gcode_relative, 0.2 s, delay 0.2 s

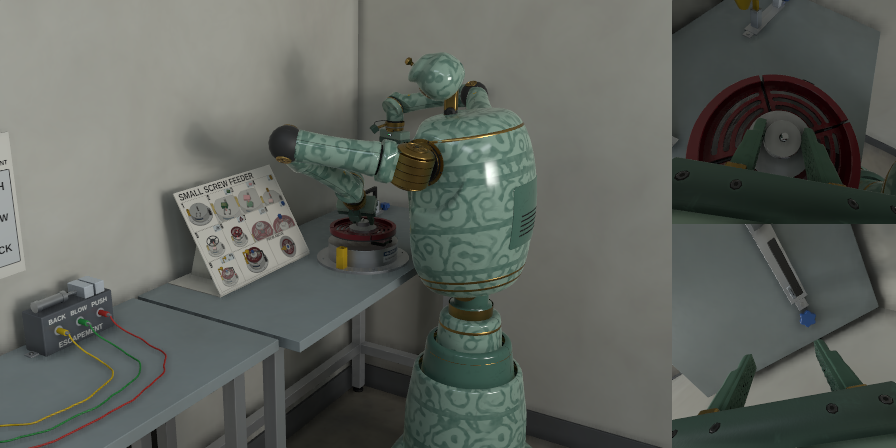R 513 -481 186, 0 0 -100, 95 -31 0, 69. L 355 7 123, 20 -71 -68, -96 -27 0, 42. Base. Camera -765 1918 784, 51 -81 -29, -84 -54 0

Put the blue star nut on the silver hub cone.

T1 G91 G1 X18.4 Y-8.6 Z-37.0 A0.0 B0.0 C0.0 S47.4
T2 G91 G1 X0.0 Y0.0 Z0.0 A0.0 B0.0 C0.0 S51.2
